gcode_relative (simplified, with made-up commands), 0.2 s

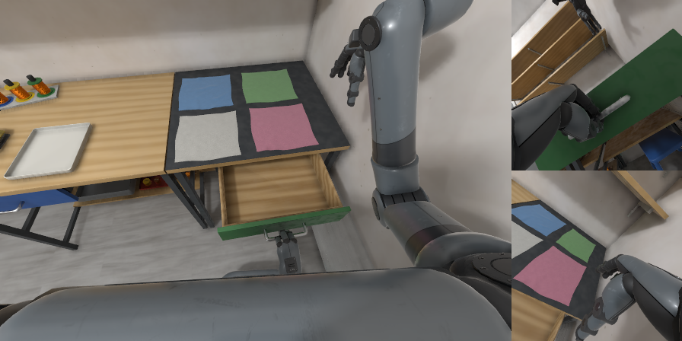R 557 -252 1092, 0 0 -100, 100 0 0, 96, tips 17 -13 122, 29 106 123, 6 107 125, -18 107 121. L 285 -113 708, 75 8 -66, -65 -10 -75, 0, tips 17 -42 122, 24 -52 124, 6 -48 123, -14 -43 56. Base. Head -3 57. Camera 120 -4 1390, 54 -3 -84, -5 -100 0

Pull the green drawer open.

T2 M100 (thumb) -1.9 15.1 5.5
T2 M100 (index) 0.6 -9.0 2.8
T2 M100 (middle) 0.0 -8.0 3.2
